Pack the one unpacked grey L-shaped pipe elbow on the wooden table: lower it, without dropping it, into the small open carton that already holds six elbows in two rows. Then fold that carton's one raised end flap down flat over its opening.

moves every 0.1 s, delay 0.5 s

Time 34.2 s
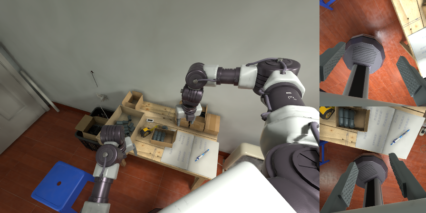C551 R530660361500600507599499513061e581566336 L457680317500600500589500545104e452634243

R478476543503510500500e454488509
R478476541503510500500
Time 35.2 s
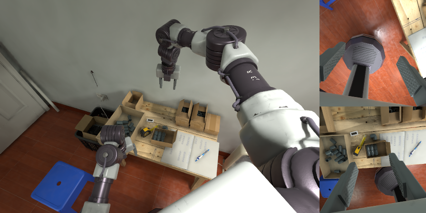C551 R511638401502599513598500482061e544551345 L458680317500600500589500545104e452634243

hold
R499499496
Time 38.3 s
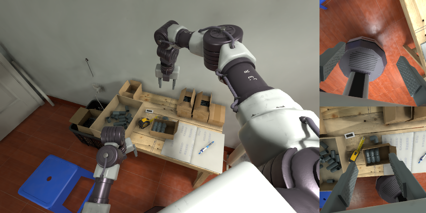C551 R510640400502599514598500482061e543554345 L457682317500600500589500545104e452635242

R500521498e495524500 L499521499e500521502
R500521498e495524500 L500521499e500521502
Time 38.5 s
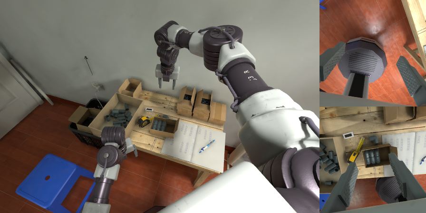C551 R510641400502599514598500482061e543554345 L457682317500600500589500545104e452635243

R500520498e496523500 L500521499e500521502
R500520498e496523500 L500522499e500521502
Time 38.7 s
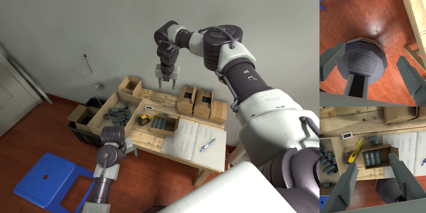C551 R510640401502599514598500482061e543553345 L457682317500600500589500545104e452635243

R500520498e496523500 L500521499e500521502
R500520498e496523500 L499520499e500521502
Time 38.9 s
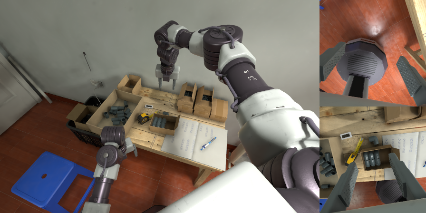C551 R510640401502599514598500482061e543554345 L457682317500600500589500545104e452635243

R500520498e495523500 L499520499e501521502
R500521498e495523500 L500521499e501521501
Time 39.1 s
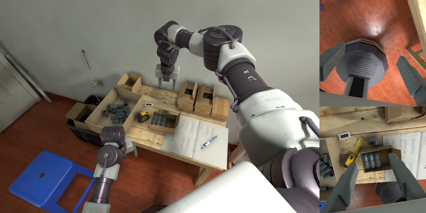C551 R510640401502599514598500482061e543554345 L457682317500600500589500545104e452635243

R500520498e495523500 L500521499e500521502
R500520498e496523500 L500520499e500521502
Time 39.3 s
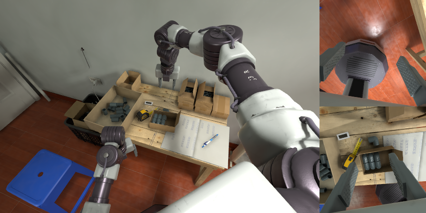C551 R510640401502599514598500482061e543554345 L457682317500600500589500545104e452635243

R500519498e496523500 L500520499e500521502
R500521498e496524500 L500522499e500521501
